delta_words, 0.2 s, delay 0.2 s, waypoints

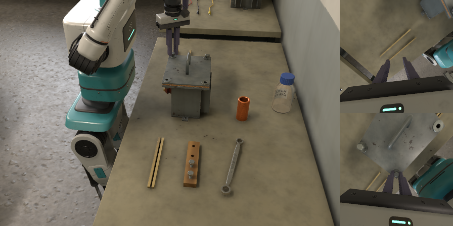R 10 694 1386, 0 100 0, -91 0 -41, 16. L 50 650 1666, 0 100 0, -63 -1 -77, 47. Base. Camera 1784, 0 59 81, 100 0 0

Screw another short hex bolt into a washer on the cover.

R right 1 down 1 away 1 cw 2 close 16 L down 1 tipaway 0 B500500500
